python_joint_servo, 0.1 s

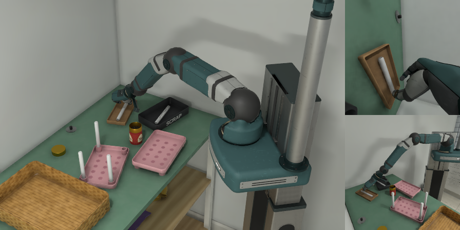R joints 63 81 57 -10 -55, 394 -694 60, -25 -59 -77, 93 -38 -1, 19, tips 15 22 125, 15 69 125, 6 43 74. Torso joints 769. Base. Camera 495 1220 1289, -14 -81 -56, -99 17 0
arm.servo_j([1.098, 1.412, 0.999, -0.173, -0.958])
arm.gripper.move(0.019)
arm.move_thumb(0.015, 0.022, 0.125)
arm.move_index(0.015, 0.069, 0.125)
arm.move_middle(0.006, 0.043, 0.074)
torso.move(0.769)
base.move(0.000, 0.000, 0.000)

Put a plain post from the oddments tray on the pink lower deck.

arm.servo_j([1.088, 1.438, 0.954, -0.162, -0.950])
arm.gripper.move(0.015)
arm.move_thumb(0.016, 0.027, 0.124)
arm.move_index(0.016, 0.061, 0.124)
arm.move_middle(0.006, 0.043, 0.073)
